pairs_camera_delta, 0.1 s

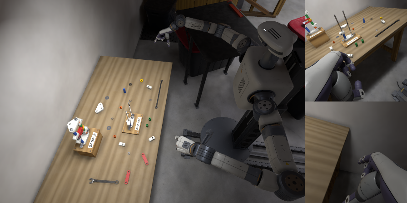R 74 -462 1558, -14 79 59, -93 -31 19, 72, tips 15 -12 123, 15 105 124, 7 44 74, -10 40 66, -21 39 60. L 178 225 1067, 17 25 95, 88 39 -26, 16, tips 18 -26 107, 17 -68 108, 6 -44 74, -10 -40 66, -21 -39 59. Base. Camera 1157, -4 -56 -83

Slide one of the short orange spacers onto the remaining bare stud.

R: position x=+0 y=+0 z=-1 rotation rx=+0.1 ry=-0.1 rz=+0.1 grip=-1 thumb thumb_x=+0 thumb_y=+0 thumb_z=+0 index index_x=+0 index_y=+0 index_z=+1 middle middle_x=+0 middle_y=+0 middle_z=+0 ring ring_x=+0 ring_y=+0 ring_z=+0 little little_x=+1 little_y=+0 little_z=+0 | L: position x=+0 y=+1 z=-1 rotation rx=+0.0 ry=+0.1 rz=+0.0 grip=-1 thumb thumb_x=+0 thumb_y=+0 thumb_z=+0 index index_x=+1 index_y=+0 index_z=+0 middle middle_x=+0 middle_y=+0 middle_z=-1 ring ring_x=+0 ring_y=+0 ring_z=+0 little little_x=+0 little_y=+0 little_z=+0 | base forward=+17 left=-2 turn_left=+7.3
